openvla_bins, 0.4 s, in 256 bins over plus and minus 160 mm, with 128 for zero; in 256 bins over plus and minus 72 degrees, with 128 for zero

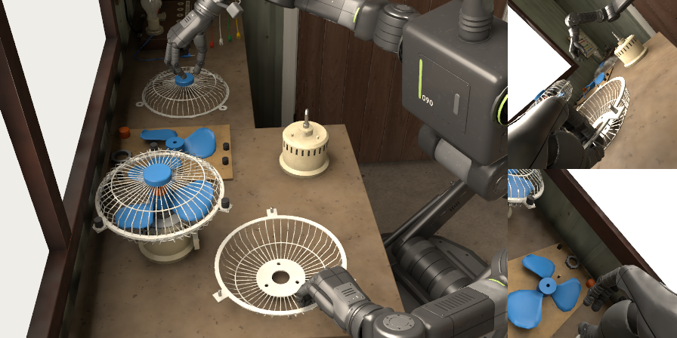R -151 -230 1371, 1 77 64, -91 27 -31, 20, tips 15 29 124, 23 64 125, 7 65 125, -10 40 66, -22 39 60. L 117 226 1010, -30 41 86, 36 89 -30, 0, tips 16 -38 124, 21 -51 126, 5 -49 125, -13 -47 122, -27 -52 109. Base. Camera 1698, -1 -77 -64

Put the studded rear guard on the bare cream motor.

128 128 128 128 128 128 53 128 128 128 128 128 128 128 128 128 128 128 128 128 128 128 134 68 164 129 136 135 0 128 128 128 128 128 128 128 128 128 128 127 129 128 128 128 128 128 128
